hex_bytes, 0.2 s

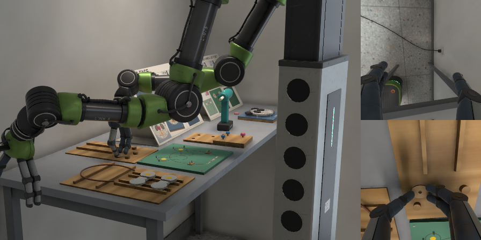R -207 471 1575, 0 100 0, 42 0 91, 22, tips 0 -21 144, 12 18 146, -12 18 147. L -405 429 1102, -17 99 -3, -81 -12 57, 126, tips 0 75 145, 12 -74 147, -12 -74 147. Base. Camera 495, 0 23 97, 100 0 0

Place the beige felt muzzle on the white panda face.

7F88017D2800800800F1B800800800800800800800800800800800800800800800000800800800800800800800800800800800800
